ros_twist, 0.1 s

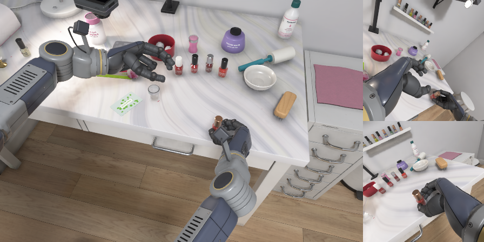R 570 -375 21, 59 59 -55, 71 -71 0, 18, tips 15 30 124, 24 63 125, 6 63 125, -10 40 64, -21 39 58. L 611 -219 158, -12 -93 -34, -99 12 0, 36, tips 15 -22 124, 24 -73 126, 6 -72 125, -10 -40 66, -21 -39 60. Camera 168 -367 585, 58 13 -81, 24 -97 1

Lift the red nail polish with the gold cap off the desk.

right_twist: {linear: {x: 0.000, y: 0.000, z: 0.000}, angular: {x: 0.00, y: 0.00, z: 0.00}}
right_gripper: {position: 0.002}
right_thumb: {thumb_x: 0.000, thumb_y: 0.000, thumb_z: 0.000}
right_index: {index_x: 0.000, index_y: 0.000, index_z: 0.000}
right_middle: {middle_x: -0.003, middle_y: -0.009, middle_z: -0.001}
right_ring: {ring_x: 0.000, ring_y: 0.000, ring_z: -0.017}
right_little: {little_x: 0.010, little_y: 0.000, little_z: -0.016}
left_twist: {linear: {x: 0.000, y: 0.000, z: 0.000}, angular: {x: 0.00, y: 0.00, z: 0.00}}
left_gripper: {position: 0.036}
left_thumb: {thumb_x: 0.000, thumb_y: 0.000, thumb_z: 0.000}
left_index: {index_x: 0.000, index_y: 0.000, index_z: 0.000}
left_middle: {middle_x: 0.000, middle_y: 0.000, middle_z: 0.000}
left_ring: {ring_x: 0.000, ring_y: 0.000, ring_z: 0.000}
left_little: {little_x: 0.000, little_y: 0.000, little_z: 0.000}
